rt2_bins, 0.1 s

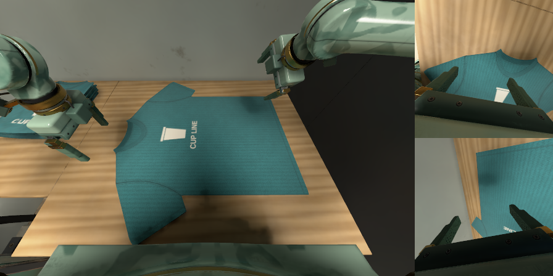R 590 -184 226, 58 13 -81, -78 -18 -59, 110. L 404 317 161, 0 0 -100, 100 1 0, 110. Base. Head 0 55. Camera 184 0 478, 57 0 -82, 0 -100 0

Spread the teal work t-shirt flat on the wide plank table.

0 129 128 125 128 135 119 0 128 128 128 128 128 128 0 128 128 128 128 128
